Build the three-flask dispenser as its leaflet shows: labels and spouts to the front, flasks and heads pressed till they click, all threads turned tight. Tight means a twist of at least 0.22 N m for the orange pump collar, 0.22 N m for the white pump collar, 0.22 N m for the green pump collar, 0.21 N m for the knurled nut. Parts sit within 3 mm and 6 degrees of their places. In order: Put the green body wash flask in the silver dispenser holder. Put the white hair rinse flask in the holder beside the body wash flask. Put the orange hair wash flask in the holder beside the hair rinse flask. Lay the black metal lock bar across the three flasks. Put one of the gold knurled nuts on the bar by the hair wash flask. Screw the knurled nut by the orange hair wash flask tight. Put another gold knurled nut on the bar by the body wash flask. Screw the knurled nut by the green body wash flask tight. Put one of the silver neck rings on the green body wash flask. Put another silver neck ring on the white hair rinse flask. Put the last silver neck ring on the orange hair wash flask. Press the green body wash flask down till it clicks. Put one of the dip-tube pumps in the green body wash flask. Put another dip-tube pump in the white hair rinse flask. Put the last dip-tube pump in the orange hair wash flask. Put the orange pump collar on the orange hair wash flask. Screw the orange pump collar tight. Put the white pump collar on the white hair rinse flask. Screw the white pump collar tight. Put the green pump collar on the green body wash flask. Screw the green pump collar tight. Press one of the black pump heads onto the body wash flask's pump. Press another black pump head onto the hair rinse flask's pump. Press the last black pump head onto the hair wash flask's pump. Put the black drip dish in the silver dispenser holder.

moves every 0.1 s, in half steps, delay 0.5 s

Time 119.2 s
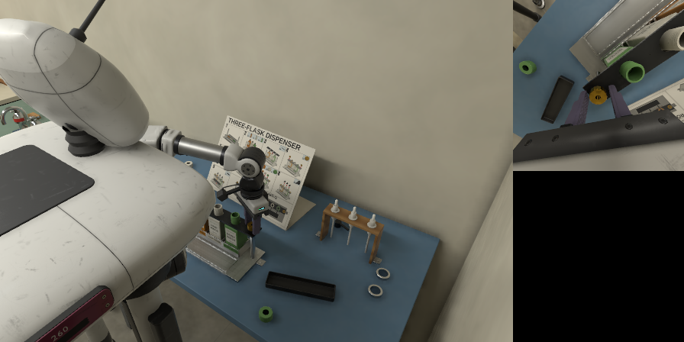C533 R495681445500600500444500583038e406614459

R500498500501392502492e500498500
R500500500503402501500e500510504
R500500500502418499500
R500500500500450500492
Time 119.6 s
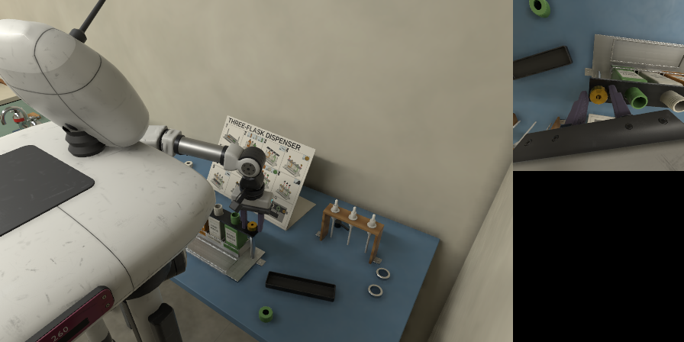C533 R495681445500600500402500520038e406614458

R500500500500480500500
R500500500500498500492
hold
R500500500500500500500
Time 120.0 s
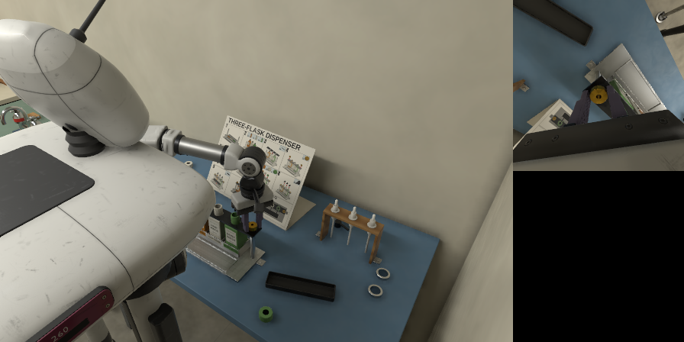C533 R495681445499600500414499450030e407614459

hold
hold
R500500500500510500500e502510504
R500500500500522500500e502516505
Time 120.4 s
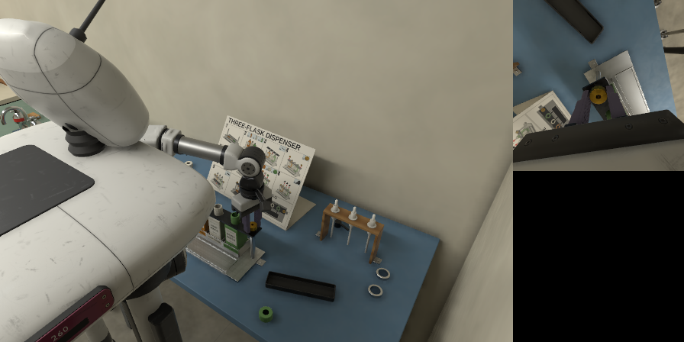C533 R495681445500600500422499437029e406613458

R500500500500546500500
R502500499500572500500
R500500500500592500500
R500500500498604501500
R500500500498608501500e506542513
R500500500498610501500
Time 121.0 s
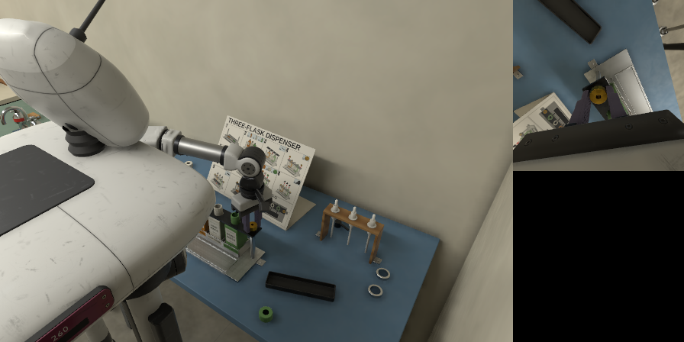C533 R495681445500600500418499443029e406615459

R500500500498610501500
R500500500498610501500
R501500502500610500500
R501500502500610500500
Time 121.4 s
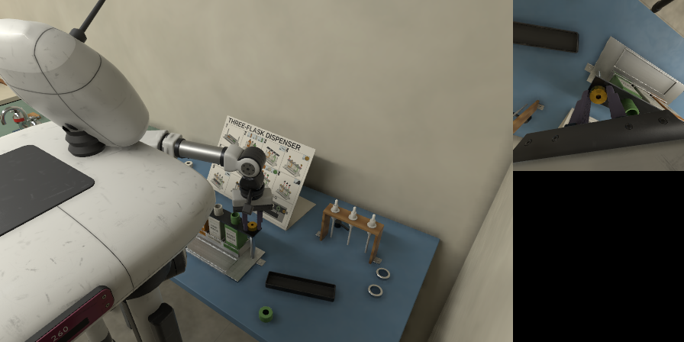C533 R495681445499600500400499499029e406620461

R501500502498610501500e503536507
R501500502498610501500
R501500502498610501500e499512503
R501500502500610500500e497496499
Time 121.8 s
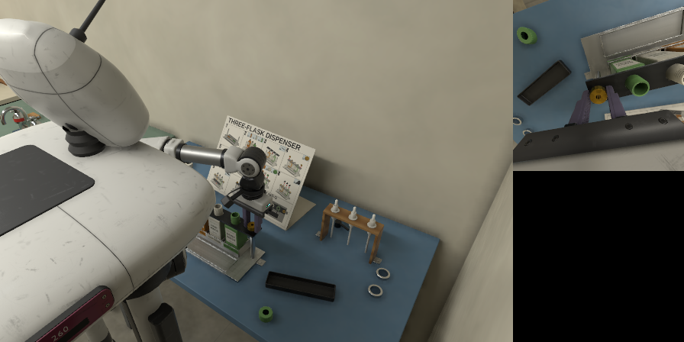C533 R495681445499600500427499569029e407628463

R501500502500610500500
R501500502498610501500
R501500502498610501500e499492498
R501500502498610501500e497484497
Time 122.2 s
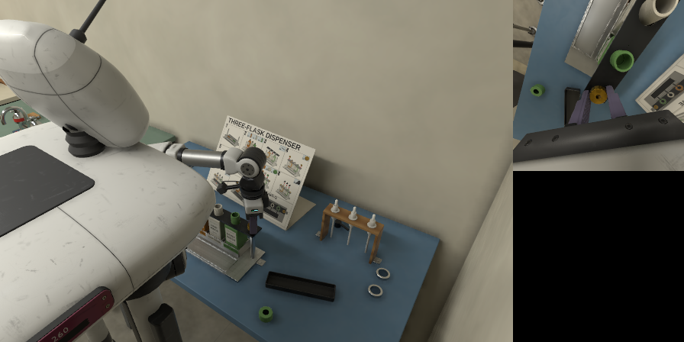C533 R495681445499600501496499600029e408635464

R503500501498610501500
R501500502498610501500e505512502
R503500501498610501500e497488499
R503500501500608500500
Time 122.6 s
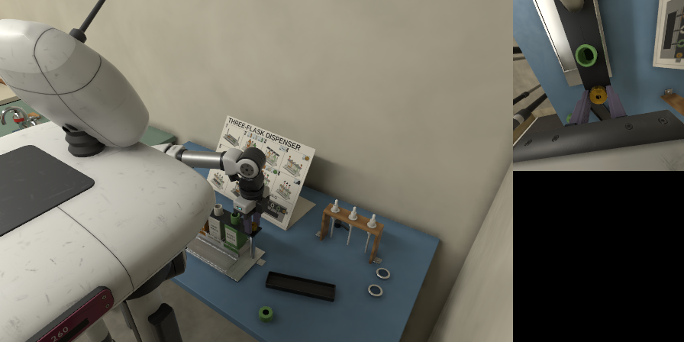C533 R495681445500600501560499580029e408637464

R503500501500608500500
R503500501500610500500e503502501
R503500501498610501500e500488500
R503500501498608501500
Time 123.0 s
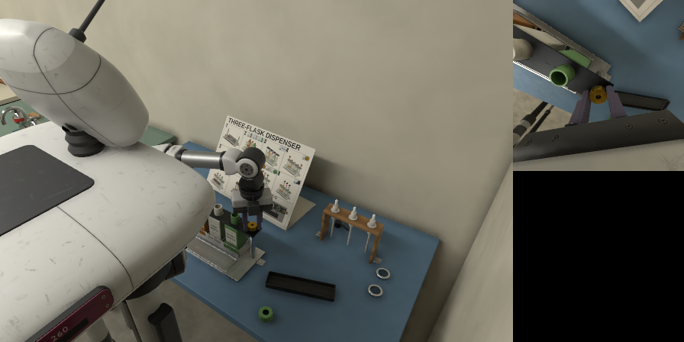C533 R494681445501600500600499506029e408636464

R503500501500598500500
R503500501499582498510
R503500501499542498508
R503500501500498500500
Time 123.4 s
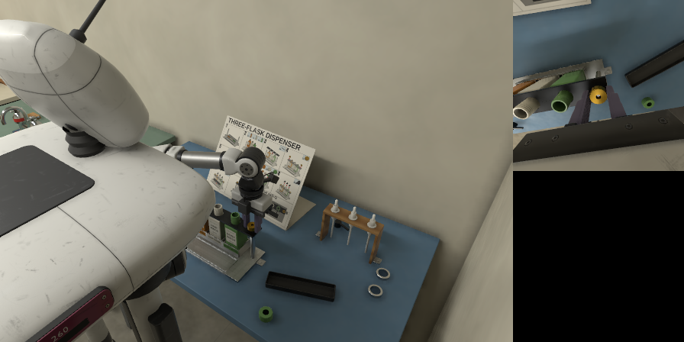C533 R494682445500600500576500435029e407636464

R503500501500456500500
R500500500500428500500
R500500500499408498500
R500500500502396499500
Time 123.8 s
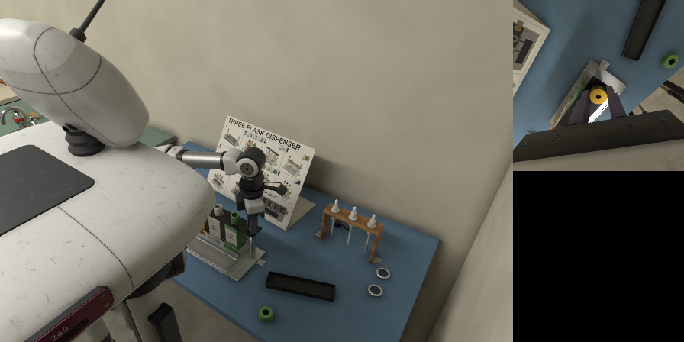C533 R494682445500600500517500402029e408638464

R500500500502390499500
R500500500500388500500
R500500500500388500500
R500500500500390500500
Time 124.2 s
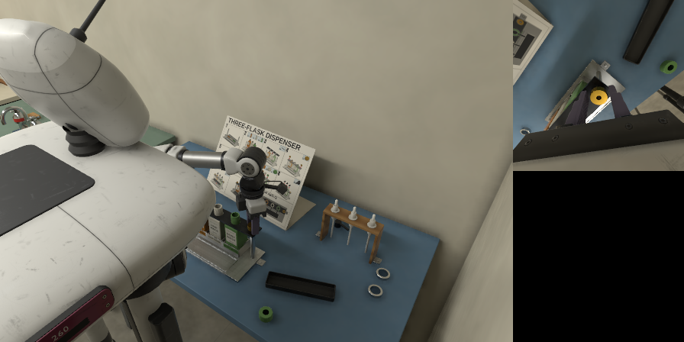C533 R495682445500600500538500407037e408636464

R500500500502390499500
R498500501502390499500e494458487
R498500501500388500500
R499500498500388500500
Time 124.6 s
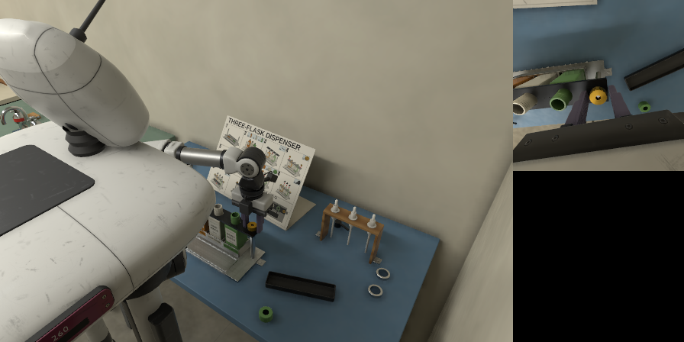C533 R495682445501600500586500450037e407630463

R500500500500390500500
R500500500502390499500
R500500500502390499500e497490497
R500498500502390499500e500498500
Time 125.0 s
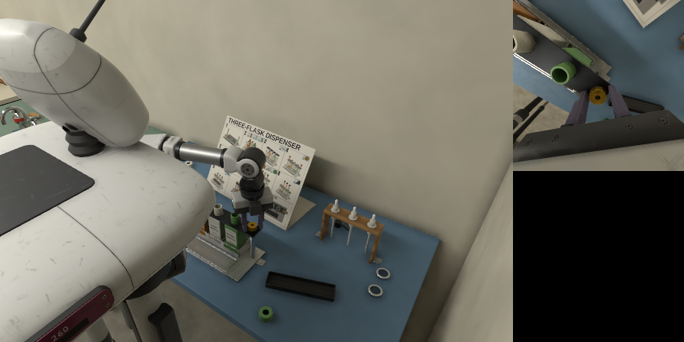C533 R495682445500600501597500525037e406623461

R500500500500390500500e499494498
R500500500500388500500e500500500
R500500500502388499500
R500500500502388499500e502510504
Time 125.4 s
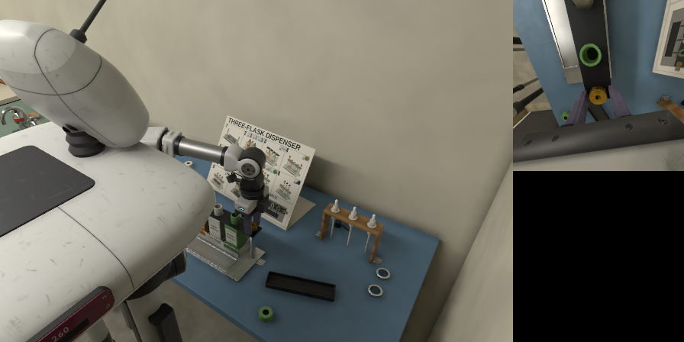C533 R495682445500600501543500590037e406614459

R500500500500390500500e501504502
R500500500500390500500e500500500
R500500500501390502500e498498501
R499500498502388499500e499498498
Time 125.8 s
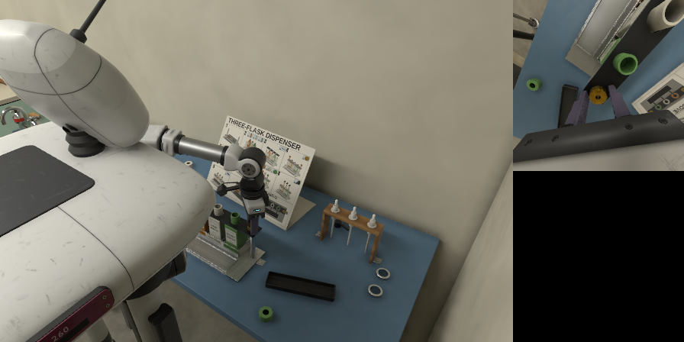C533 R495682445499600500476500597037e407614458

R500500500502388499500e499510503
R500500500500392500492e500502500
R500500500500402500500
R500500500501418502500
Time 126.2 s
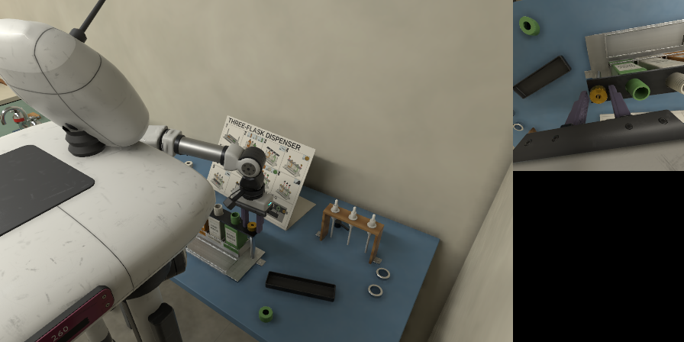C533 R495682445500600500410500544037e407613458

R500500500500450500492
R502500499500480500500
hold
R500500500500500500492
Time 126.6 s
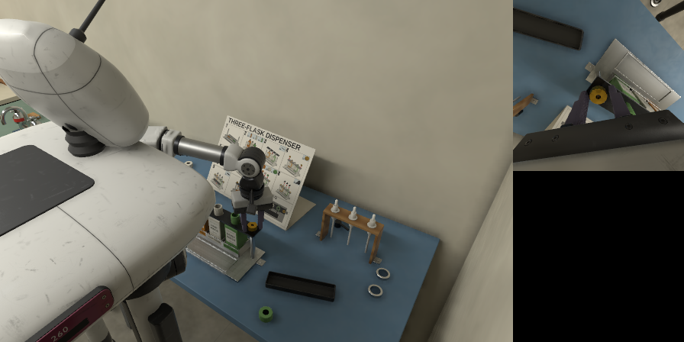C533 R495682445500600499405500468037e406614459

hold
hold
R502500499500510500500e500510504
R502500499500524500500e501516506
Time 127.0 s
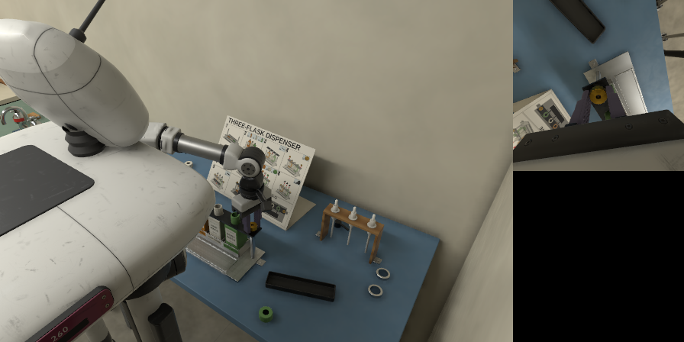C533 R495682445500600499425499434028e407610457

R500500500500548500500
R501500502500572500500
R501500502498592501500
R501500502498604501500
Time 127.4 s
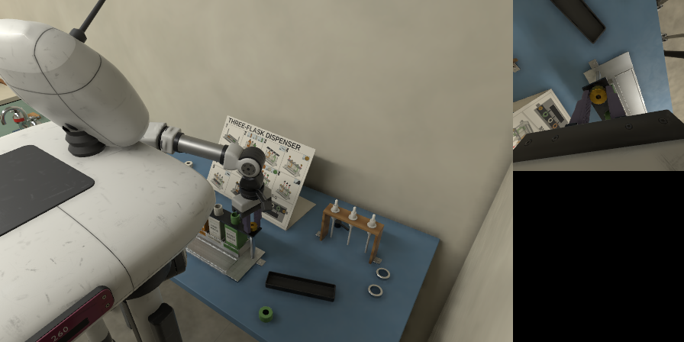C533 R495682445500600499425499434028e406610457

R501500502498608501500
R501500502498610501500e502544514
R501500502498612501500
R501500502498612501500
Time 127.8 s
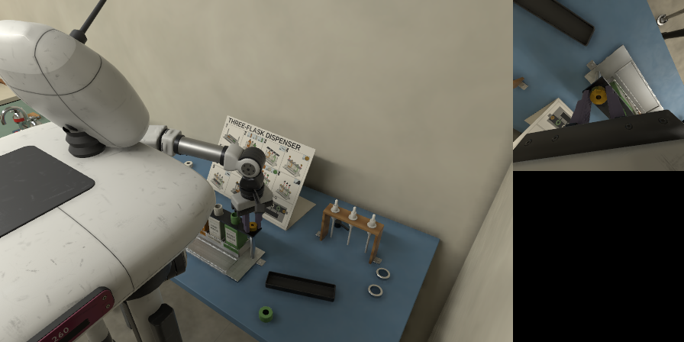C533 R495682445500600500412500453027e406614458

R501500502500610500500
R503500501500610500500
R503500501500612500500
R503500501498612501500e509538509
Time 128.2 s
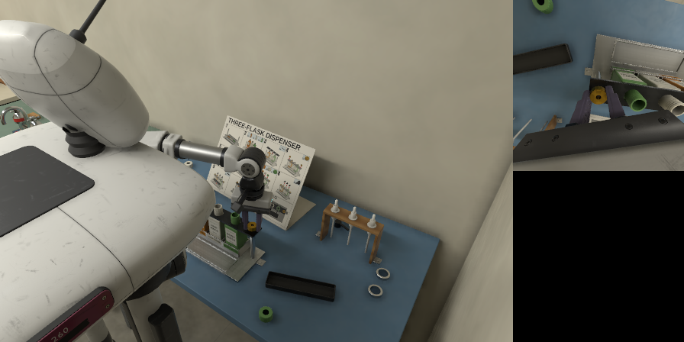C533 R495682445500600500405500532027e406622461

R503500501498610501500
R503500501500610500500
R503500501499610498500e499500498
R503500501497612499500e497492497
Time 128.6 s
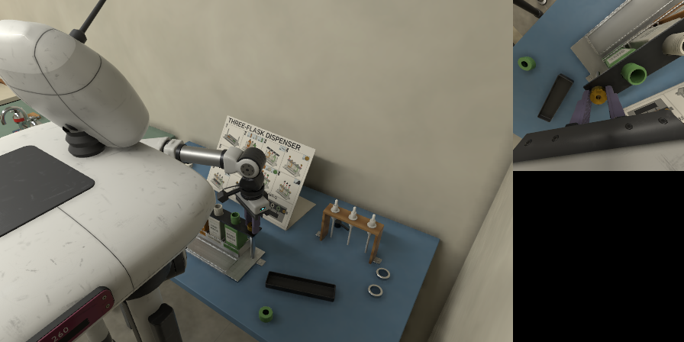C533 R494682445500600501456499590027e407629463

R503500501498612501500
R503500501498612501500
R503500501498610501500e500496500
R503500501498610501500
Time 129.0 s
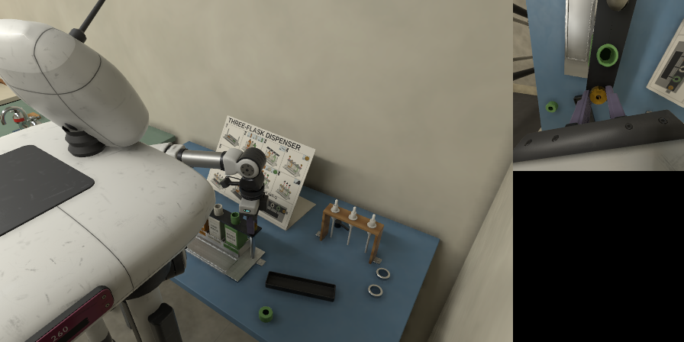C533 R494682445500600501531499595027e408635464

R503500501498610501500
R503500501498612501500e505508502
R502500499498612501500e499484498
R502500499498610501500
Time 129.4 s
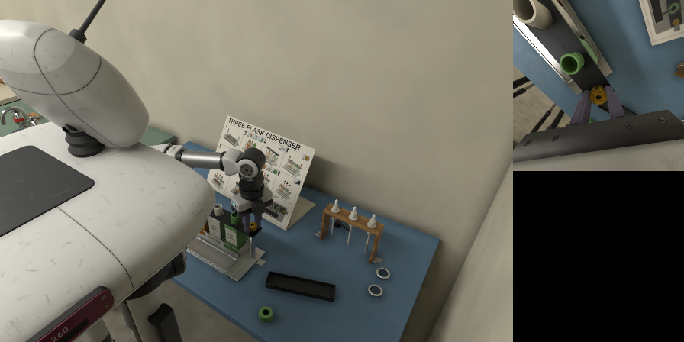C533 R494682445500600501589499545027e408636464

R503500501498610501500
R503500501498608501500
R503500501498598501500
R503500501500582500510
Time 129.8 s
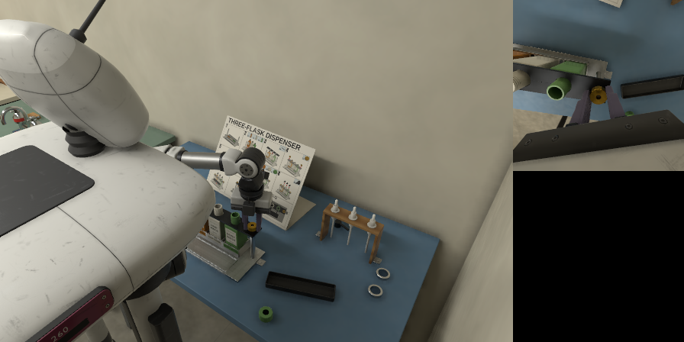C533 R494682445501600500595499470027e408637464

R503500501500542500500
R503500501500498500500
R503500501500456500500
R500500500500428500500
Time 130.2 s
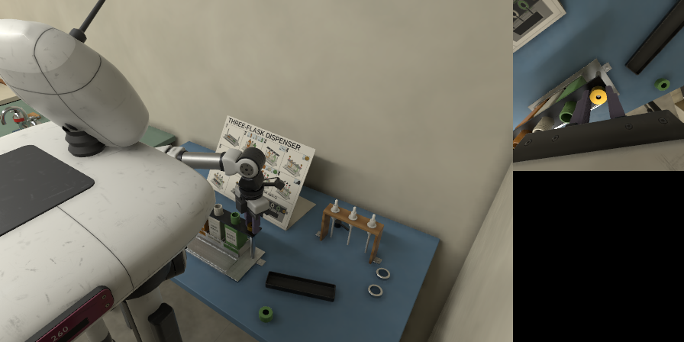C533 R495682445501600500555500416027e408639464

R498500501500406500500
R497500499500396500500
R499500498500390500500
R500500500502388499500
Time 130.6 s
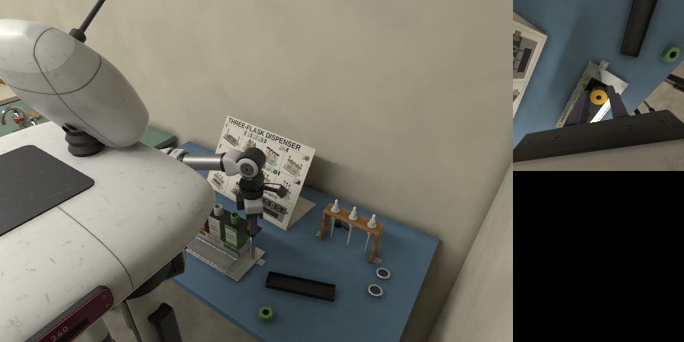C533 R495682445500600500514500401033e409641465

R500500500502388499500
R500500500500388500500
R500500500500388500500
R500500500500388500500
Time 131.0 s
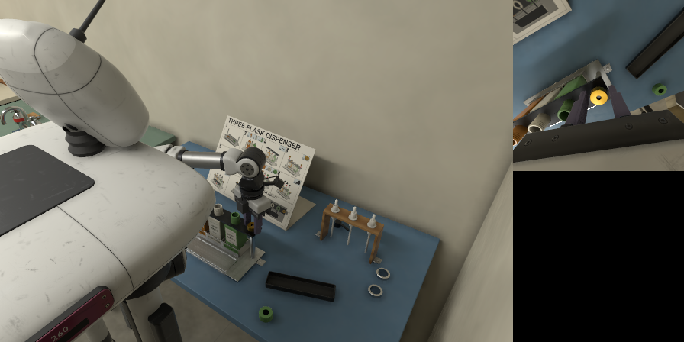C533 R495682445500600500562500422037e408636464

R500498500502388499500
R500498500502388499500
R498500501500388500500
R500500500500388500500
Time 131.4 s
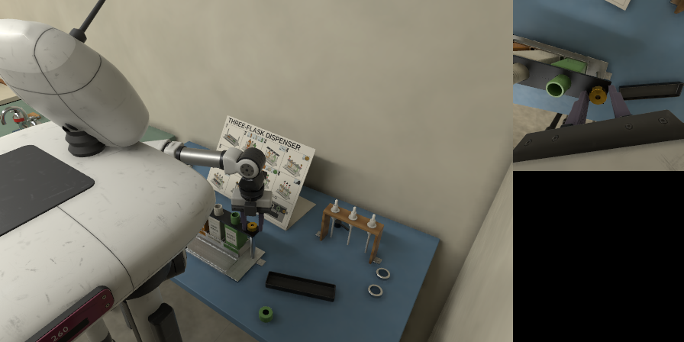C533 R495682445500600500600500498037e407630463

R500500500500388500500
R500500500502388499500
R498500501502388499500e499486494
R500500500502388499500e499494498
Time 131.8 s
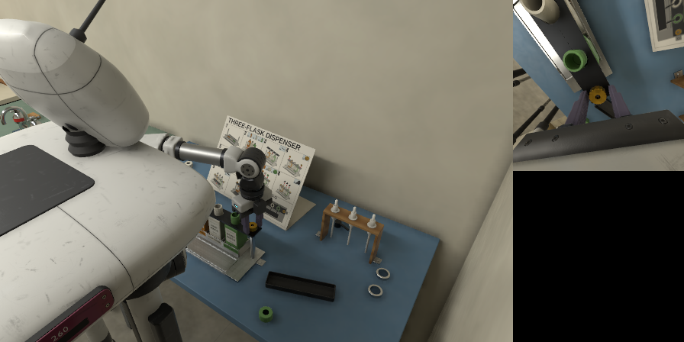C533 R495682445500600501572499570037e406622461

R500500500500388500500e499506503
R500500500500388500500e501504502
R500500500500388500500
R500500500502388499500e500502500
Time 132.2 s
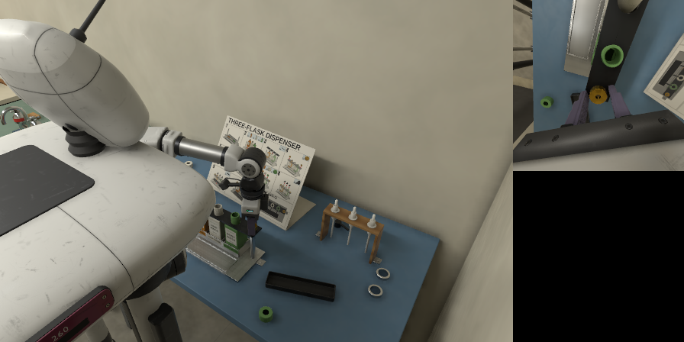C533 R495682445500600500501500600037e407614459

R500500500503388501500e498500501
R502500499500388500500e497510503
R500500500500388500500e500502500
R500500500500390500492
